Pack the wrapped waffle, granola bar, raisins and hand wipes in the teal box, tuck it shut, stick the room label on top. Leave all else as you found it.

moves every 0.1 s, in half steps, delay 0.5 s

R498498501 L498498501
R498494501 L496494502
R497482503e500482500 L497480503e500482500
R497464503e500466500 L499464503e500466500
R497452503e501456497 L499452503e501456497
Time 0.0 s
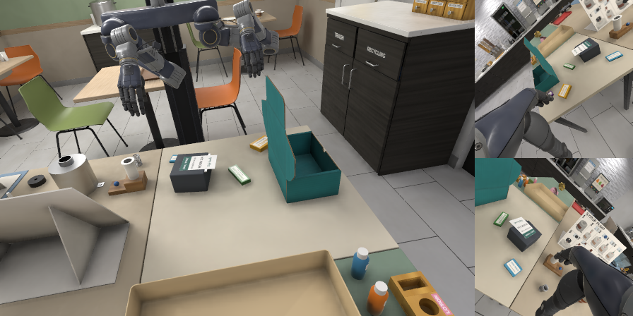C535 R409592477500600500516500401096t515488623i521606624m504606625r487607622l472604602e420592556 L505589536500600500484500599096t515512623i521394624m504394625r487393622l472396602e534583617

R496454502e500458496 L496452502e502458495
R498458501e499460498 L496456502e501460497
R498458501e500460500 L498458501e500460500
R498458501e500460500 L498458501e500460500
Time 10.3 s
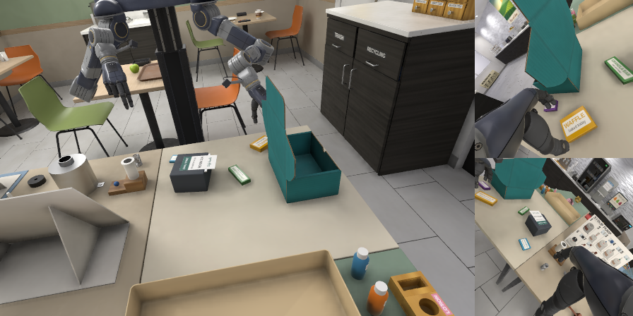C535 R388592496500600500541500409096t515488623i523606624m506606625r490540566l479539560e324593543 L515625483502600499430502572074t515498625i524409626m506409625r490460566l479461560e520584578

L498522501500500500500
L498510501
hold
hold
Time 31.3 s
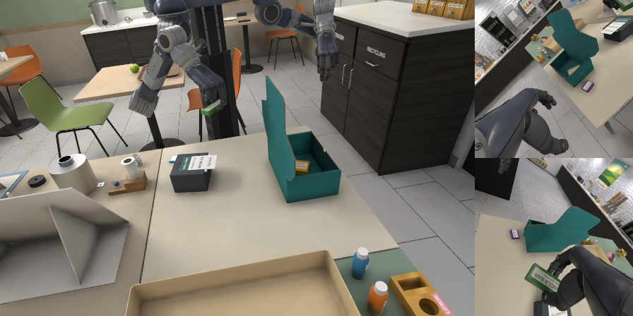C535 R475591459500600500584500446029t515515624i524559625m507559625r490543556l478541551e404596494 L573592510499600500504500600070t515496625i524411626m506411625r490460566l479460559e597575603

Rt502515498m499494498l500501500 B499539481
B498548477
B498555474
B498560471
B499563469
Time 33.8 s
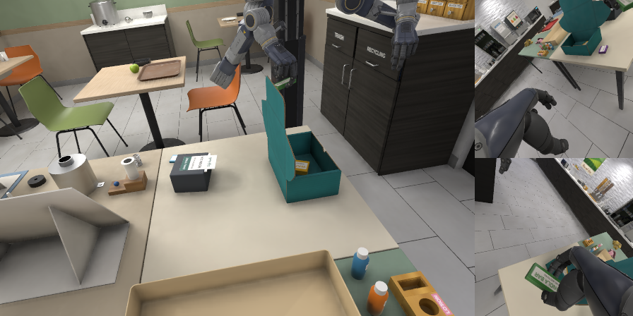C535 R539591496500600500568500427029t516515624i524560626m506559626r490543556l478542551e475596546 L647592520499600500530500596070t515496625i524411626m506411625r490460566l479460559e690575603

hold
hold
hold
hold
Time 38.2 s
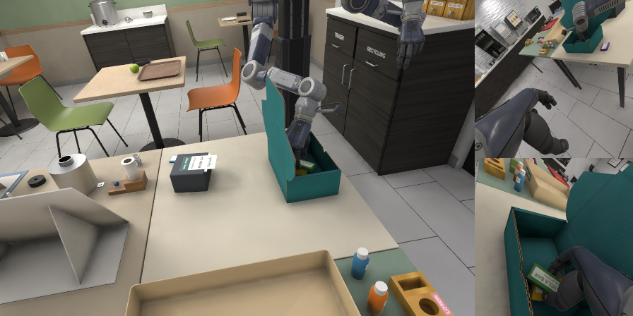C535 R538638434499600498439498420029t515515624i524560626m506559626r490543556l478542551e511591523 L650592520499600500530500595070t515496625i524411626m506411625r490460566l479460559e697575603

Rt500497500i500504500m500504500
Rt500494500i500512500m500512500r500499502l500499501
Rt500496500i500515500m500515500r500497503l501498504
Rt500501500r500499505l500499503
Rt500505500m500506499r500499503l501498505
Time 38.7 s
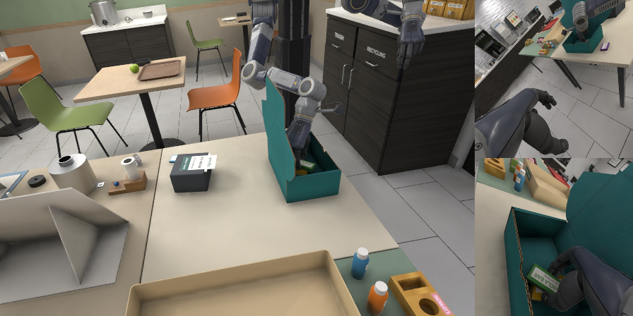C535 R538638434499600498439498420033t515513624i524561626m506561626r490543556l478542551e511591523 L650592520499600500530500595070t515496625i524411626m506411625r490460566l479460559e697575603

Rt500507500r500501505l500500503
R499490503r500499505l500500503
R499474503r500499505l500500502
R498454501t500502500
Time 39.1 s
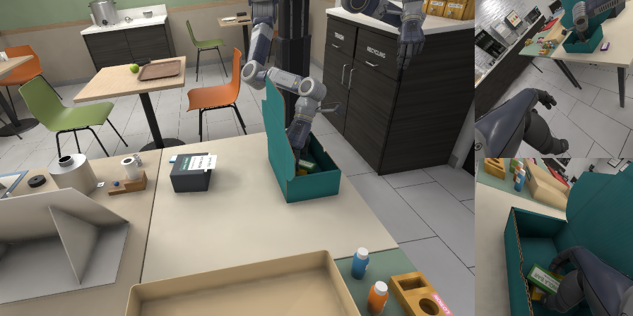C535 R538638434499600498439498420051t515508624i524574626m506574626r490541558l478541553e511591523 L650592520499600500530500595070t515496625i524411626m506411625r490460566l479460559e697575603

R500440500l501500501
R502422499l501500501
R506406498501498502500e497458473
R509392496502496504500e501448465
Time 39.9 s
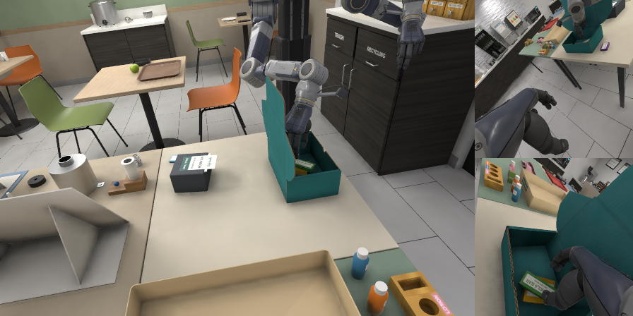C535 R538622434499600498440498420046t515516624i524578626m506577625r490540566l479540559e510587521 L650592520499600500530500595070t515496625i524411626m506411625r490460566l479460559e697575603

R515372489499494507500e528416469
R504382490500492506500
R485398489500492504500
R463420489500490504500
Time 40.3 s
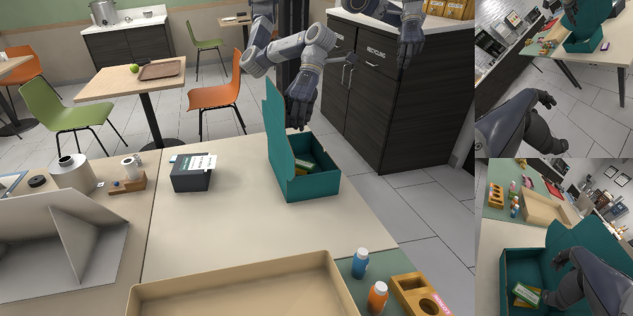C535 R541595432496600498442495418046t515516624i524578626m506577625r490540566l479539560e511575513 L650592520499600500530500595070t515496625i524411626m506411625r490460566l479460559e697575602

R440440491500490504500
R418460491499488503500
R396478489500488500500
R381494491500486500500e428502519
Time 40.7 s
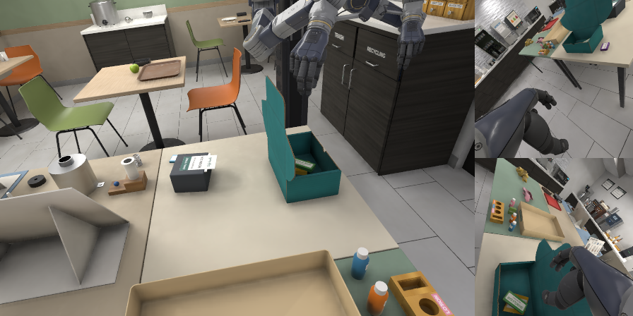C535 R543569429491600497447492415046t515516624i524578626m506577625r490540566l478539560e515558507 L650592520499600500530500595070t515496625i524411626m506411625r490460566l479460559e697575603

R374506494500486500500
R373516501502486499500
R379526507502486499500
R388538518500488500500
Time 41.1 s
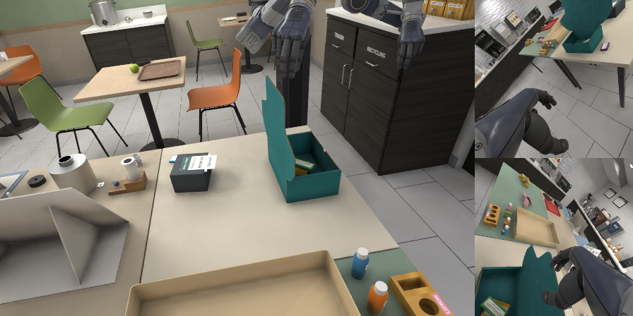C535 R529557426488599496455491411046t515516624i524578626m506577625r490540566l478539560e510550507 L650592520499600500530500595070t515496625i524411626m506411625r490460566l479460559e697575603

R397550528499490498500
R403562538501492497500e445556555
R410574549501492497500e449560560
R417582556500492496500e456566566
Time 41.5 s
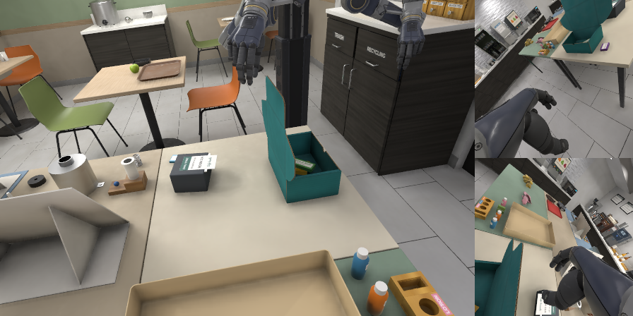C535 R501559425489599496465493407046t515516624i524578626m506577625r490540566l478539560e494553512 L649592520499600500530500595070t515496625i524411626m506411625r490460566l479460559e697575603

R421584559502492495500e469568567
R421586559502494495500e478562566
R421588559500494496500
R421588561501492497500
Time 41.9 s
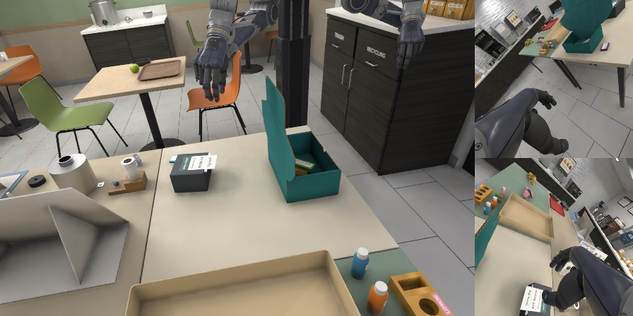C535 R479572432490599496472494404046t515516624i524578626m506577625r490540566l478539560e482563522 L649592520499600500530500595070t515496625i524411626m506411625r490460566l479460559e697575603

R421586561503492497500
R423584560502494495500
R426582557500494496500
R435574551501494497500
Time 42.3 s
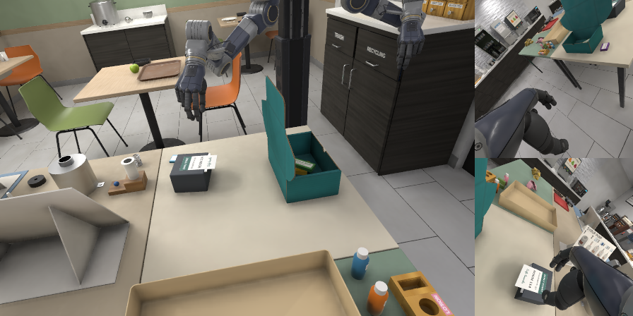C535 R461591445495600497477495403046t515516624i524578626m506577625r490540566l478539560e474577537 L649592520499600500530500595070t515496625i524411626m506411625r490460566l479460559e697575603

R444562543501496497500
R456548534501496497500
R465538530
R478524520
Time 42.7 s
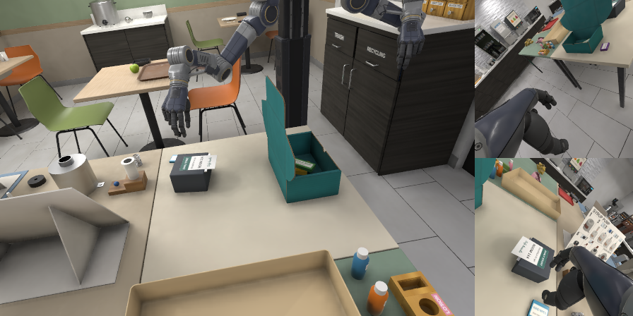C535 R444610457498600497482497402046t515516624i524578626m506577625r490540566l478539560e473588551 L649592520499600500530500595070t515496625i524411626m506411625r490460566l479460559e697575602

R491510510
hold
hold
hold
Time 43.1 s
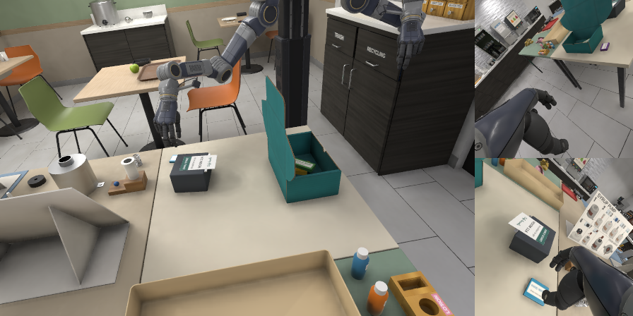C535 R433623466500600498486498401046t515516624i524578626m506577625r490540566l478539560e473591556 L649592520499600500530500595070t515496625i524411626m506411625r490460566l479460559e697575602

hold
hold
R503496501
hold
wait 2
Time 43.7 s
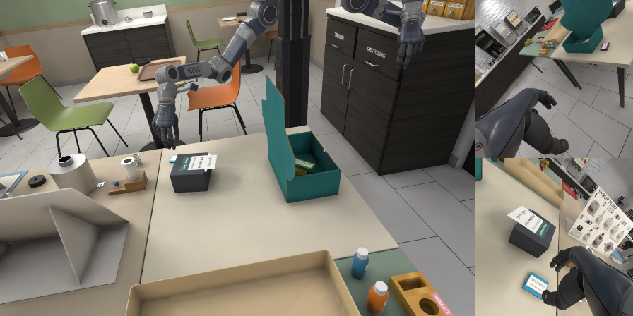C535 R431626468500600498486498401046t515516624i524578626m506577625r490540566l478539560e473592558 L649592520499600500530500595070t515496625i524411626m506411625r490460566l479460559e697575602

R501512502t500492500i500508500m500508500e498500505
R502528504
R500544504
R501554502500498500500
R503556501
R502550504
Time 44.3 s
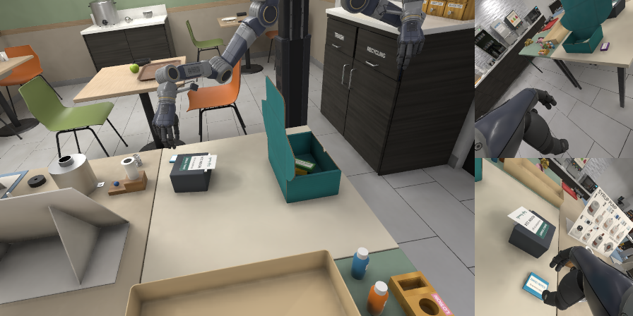C535 R431625468500600498486498401046t515516624i524578626m506577625r490540566l478539560e473592557 L649592520499600500530500595070t515496625i524411626m506411625r490460566l479460559e697575602

R502536504
R501522502
R501510502
hold
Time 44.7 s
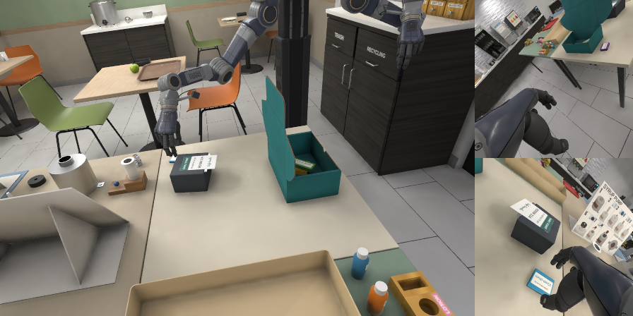C535 R431635468500600499486499401062t515509624i524585626m506585625r490540566l478539560e474594558 L649592520499600500530500595070t515496625i524411626m506411625r490460566l479460559e697575602

hold
hold
Rt500507500i500497499m500495500
hold
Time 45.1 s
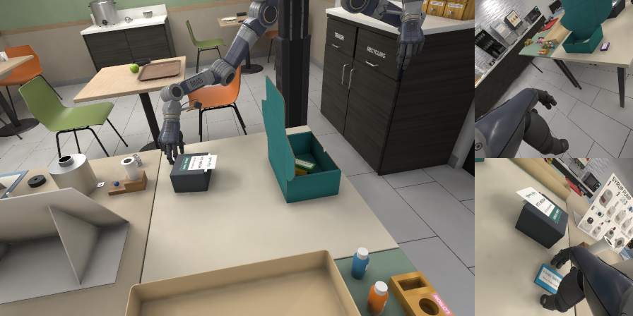C535 R431643468500600498487499401062t515508624i524585626m506585625r490540566l478539560e476596558 L649592520499600500530500595070t515496625i524411626m506411625r490460566l479460559e697575602

Ri500496500m500495500
Ri500495500m500495500
Ri500495500m500495500
Rt500501500i500495500m500495500
Rt499500500i500495500m500495500
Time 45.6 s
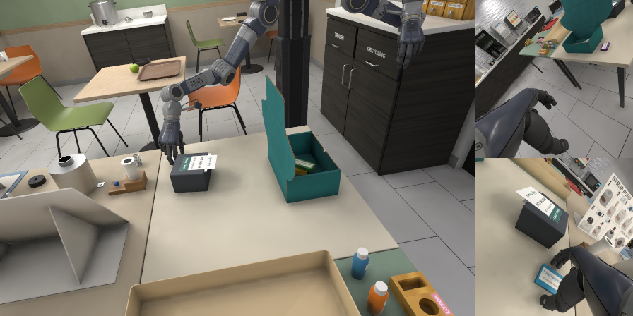C535 R431643468500600499487499401061t515508624i524585626m506584625r490540566l478539560e476595558 L650592520499600500530500595070t515496625i524411626m506411625r490460566l479460559e697575602

Rt500499500i500496500m500495500
Rt500501500i500495500m500495500
Rt500501500i500496500m500495500
Rt500501500i500496500m500495500
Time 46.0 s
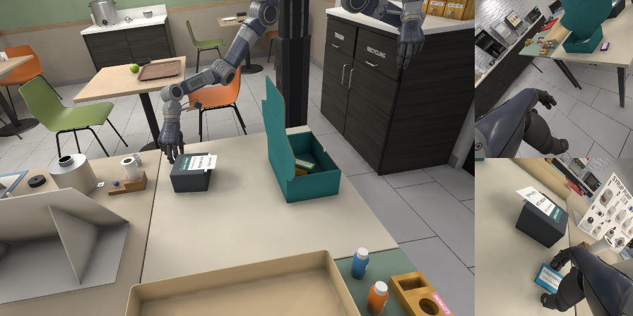C535 R431643468500600499487499401052t515511624i524579625m506577625r490540566l478539560e476595558 L650592520499600500530500595070t515496625i524411626m506411625r490460566l479460559e697575602

Ri500496500m500495500
Ri500496500m501500500
Ri500496500
Ri500495500m500501500
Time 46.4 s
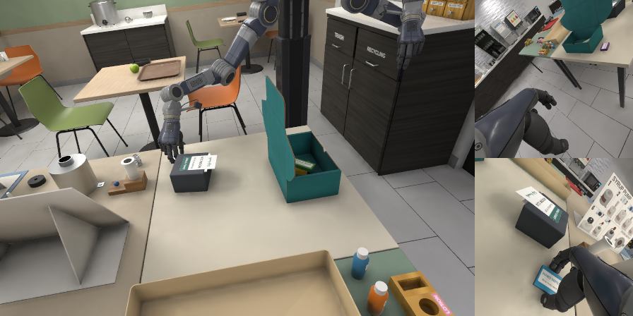C535 R431643468500600499487499401048t515510624i524574625m506572625r490540566l478539560e476595558 L650592520499600500530500595070t515496625i524411626m506411625r490460566l479460559e697575602

Rt500507500i500499500m500497500r500500499
Rt501511500i499497499m499495499r500500497l501501498
Rt501516499i499496498m500493498
R501496502t501515499m500495498r500500497l501500497
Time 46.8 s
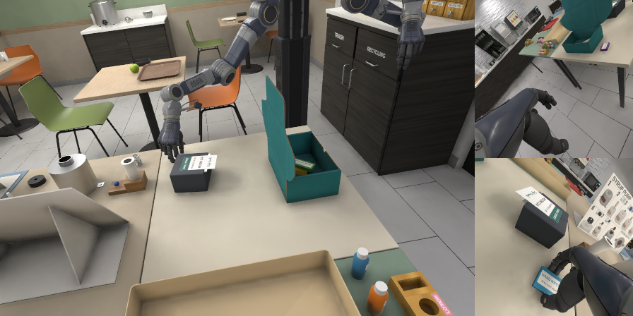C535 R431643468500600499487499401043t515510624i524568625m506567625r490540566l478539560e476595558 L650592520499600500530500595070t515496625i524411626m506411625r490460566l479460559e697575602

R501484502t501515499i500494499m500494498r500500497l501500497
R508468503r500500497
R520456511498502501500i499493499m499493498r500500497l500500498
R536450518497504499500r500500497l500500498
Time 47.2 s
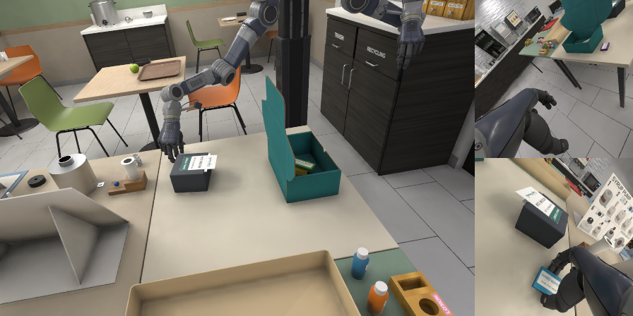C535 R431643468500600499487499401042t515510624i524567626m506567626r490540565l479539559e476596558 L650592520499600500530500595070t515496625i524411626m506411625r490460566l479460559e697575602

R554444525
R573444530499504498500r500501497l500501498e521528535
R590446538499506498500e530534540
R604450546498506496500
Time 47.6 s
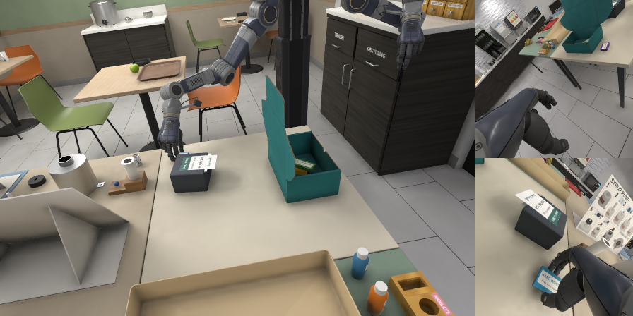C535 R432640468500600499487499401040t515512625i524567625m507567625r490540561l479539556e476596558 L649592519500600500530500595070t515496625i524411626m506411625r490460566l479460559e697575602

R616454549498506496500t500514498r499501499l500501499
R621456551498508496500
R624456552498508496500
R624460548498506496500m500493498r500502499l500501499e553526517
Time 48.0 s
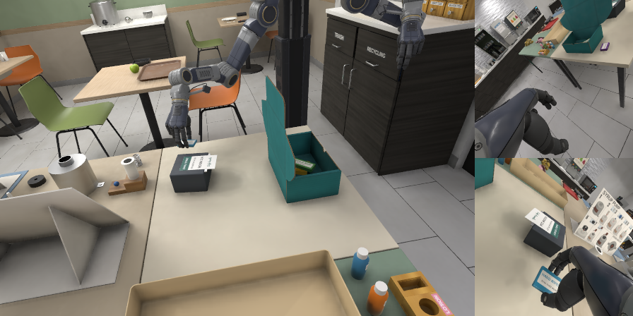C535 R443629473500600497484497401040t515512625i523567626m506567626r490540559l479540553e480601565 L649592520500600500530500595070t515496625i524411626m506411625r490460566l479460559e697575602

R625466541498506496500e546518511
R626472532499506498500
R630478521501504497500
R632486510501502497500
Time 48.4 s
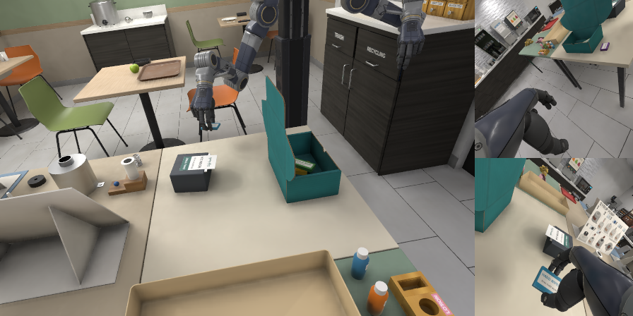C535 R467618483501600494478495403040t515512624i523567626m506567626r490541557l478541552e491610572 L649592520500600500530500595070t515496625i524411626m506411625r490460566l479460559e697575602

R631494497501502497500
R623500483e487488449
R609504465500504500500e475478426
R590508445502508499500
